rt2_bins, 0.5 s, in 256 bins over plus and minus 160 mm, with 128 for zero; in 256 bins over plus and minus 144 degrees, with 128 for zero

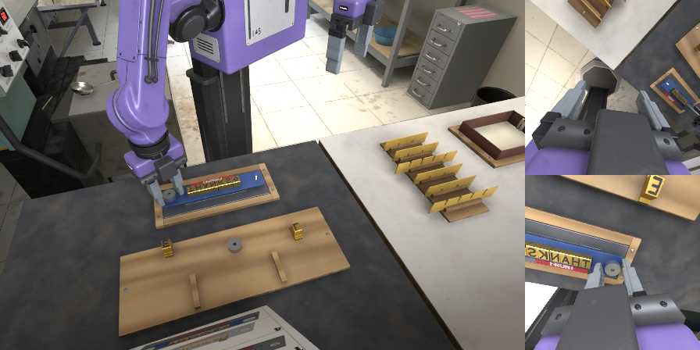R 279 -488 38, 0 0 -100, -8 -100 0, 36. L 416 -82 231, 0 0 -100, 0 -100 0, 94. Base. Camera 720 -665 526, -48 51 -71, 73 68 -1

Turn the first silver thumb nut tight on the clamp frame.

0 128 128 127 128 128 178 158 128 128 128 128 128 128 0 128 128 128
